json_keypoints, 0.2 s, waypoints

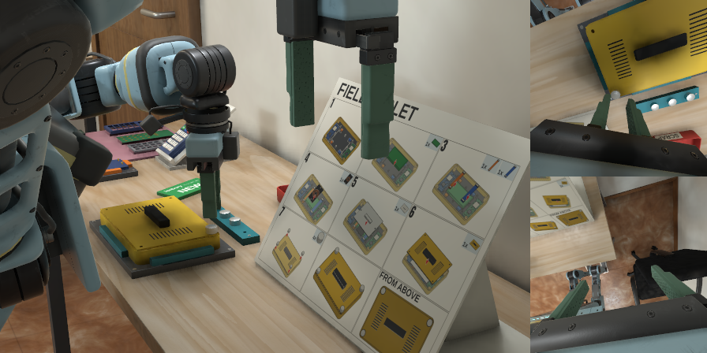R 364 -404 1102, -1 -1 -100, 0 -100 1, 110. L 467 162 838, 0 0 -100, 52 86 0, 28. Base. Camera 21 -1011 1283, 40 87 -31, 90 -43 -3
{"right": {"points": [365.5, -403.3, 1221.5, 364.6, -338.9, 1101.2, 364.4, -468.9, 1101.9]}, "left": {"points": [467.0, 161.9, 957.6, 479.4, 182.4, 837.6, 454.4, 141.0, 837.7]}, "base": [0.0, 0.0, 0.000]}

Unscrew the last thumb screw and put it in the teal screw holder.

{"right": {"points": [364.6, -403.9, 1220.8, 364.9, -338.9, 1100.8, 364.7, -468.9, 1100.9]}, "left": {"points": [462.6, 157.0, 955.6, 481.2, 172.4, 835.7, 443.9, 141.8, 835.6]}, "base": [0.0, -0.1, 0.000]}
